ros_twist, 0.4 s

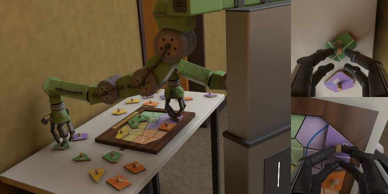R 447 -28 44, 0 0 -100, -76 -65 0, 7, tips 18 -14 146, 18 10 146, -18 6 145, -18 -6 145. L 578 499 32, 0 0 -100, 93 36 0, 19, tips 18 17 147, 18 -18 147, -18 -19 146, -18 18 146. Base. Camera -784 803 657, 83 -45 -32, -51 -86 -10

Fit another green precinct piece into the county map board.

right_twist: {linear: {x: -0.001, y: -0.002, z: -0.017}, angular: {x: 0.00, y: 0.00, z: 0.00}}
right_gripper: {position: 0.000}
right_thumb: {thumb_x: 0.000, thumb_y: 0.000, thumb_z: 0.000}
right_index: {index_x: 0.000, index_y: 0.000, index_z: 0.000}
right_middle: {middle_x: 0.000, middle_y: 0.000, middle_z: 0.000}
right_ring: {ring_x: 0.000, ring_y: 0.000, ring_z: 0.000}
left_twist: {linear: {x: -0.001, y: 0.000, z: -0.014}, angular: {x: 0.00, y: 0.00, z: 0.00}}
left_gripper: {position: 0.004}
left_thumb: {thumb_x: 0.000, thumb_y: -0.012, thumb_z: 0.000}
left_index: {index_x: 0.000, index_y: 0.013, index_z: 0.000}
left_middle: {middle_x: 0.000, middle_y: 0.015, middle_z: 0.000}
left_ring: {ring_x: 0.000, ring_y: -0.018, ring_z: 0.000}
cmd_vel: {linear: {x: 0.000, y: 0.000}, angular: {z: 0.000}}
